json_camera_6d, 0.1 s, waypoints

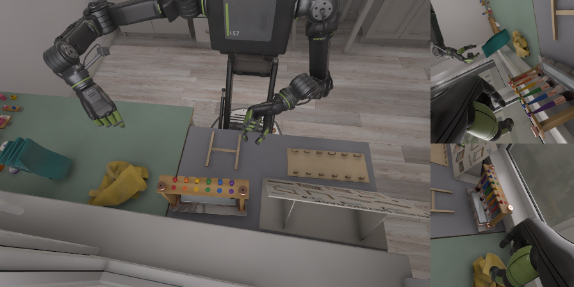R -315 -75 737, 9 49 87, 64 64 -43, 22, tips 15 21 124, 15 72 125, 7 44 74, -10 40 66, -21 39 60. L 116 -14 713, -30 94 -14, 93 26 -26, 11, tips 15 -29 124, 15 -66 126, 7 -43 74, -10 -40 66, -22 -40 59. Base. Camera 871, -8 -49 -87
{"right": {"position": [-0.315, -0.075, 0.737], "rotation": [0.764, -0.591, 0.259, 0.640, 0.640, -0.426], "gripper": 0.022, "thumb": [0.015, 0.021, 0.124], "index": [0.015, 0.072, 0.125], "middle": [0.007, 0.044, 0.074], "ring": [-0.010, 0.040, 0.066], "little": [-0.021, 0.039, 0.060]}, "left": {"position": [0.116, -0.014, 0.713], "rotation": [0.211, 0.212, 0.954, 0.929, 0.259, -0.263], "gripper": 0.011, "thumb": [0.015, -0.029, 0.124], "index": [0.015, -0.066, 0.126], "middle": [0.007, -0.043, 0.074], "ring": [-0.010, -0.040, 0.066], "little": [-0.022, -0.040, 0.059]}, "base": [0.000, 0.000, 0.000]}

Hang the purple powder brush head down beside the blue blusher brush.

{"right": {"position": [-0.315, -0.076, 0.737], "rotation": [0.764, -0.591, 0.259, 0.640, 0.640, -0.426], "gripper": 0.023, "thumb": [0.015, 0.020, 0.124], "index": [0.015, 0.073, 0.125], "middle": [0.006, 0.044, 0.074], "ring": [-0.010, 0.040, 0.066], "little": [-0.022, 0.039, 0.060]}, "left": {"position": [0.132, -0.041, 0.715], "rotation": [0.253, 0.095, 0.963, 0.928, 0.259, -0.269], "gripper": 0.011, "thumb": [0.016, -0.029, 0.124], "index": [0.016, -0.066, 0.126], "middle": [0.006, -0.044, 0.074], "ring": [-0.010, -0.040, 0.065], "little": [-0.022, -0.040, 0.059]}, "base": [0.000, 0.000, 0.000]}
